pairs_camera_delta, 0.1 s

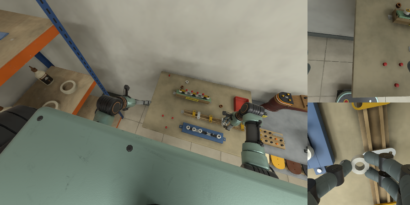R 487 146 778, 0 45 89, 41 -81 41, 15, tips 0 -17 145, 12 15 146, -12 15 146. L -97 -15 673, 34 -11 93, 93 18 -32, 126, tips 0 75 145, 12 -74 147, -12 -74 147. Base. Camera 1687, 0 -46 -89

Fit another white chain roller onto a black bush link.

R: position x=-47 y=+16 z=-23 rotation rx=-0.1 ry=-1.4 rz=-2.6 grip=-15 thumb thumb_x=+0 thumb_y=+6 thumb_z=-3 index index_x=+0 index_y=-6 index_z=-2 middle middle_x=+0 middle_y=-6 middle_z=-2 | L: position x=+0 y=+0 z=+0
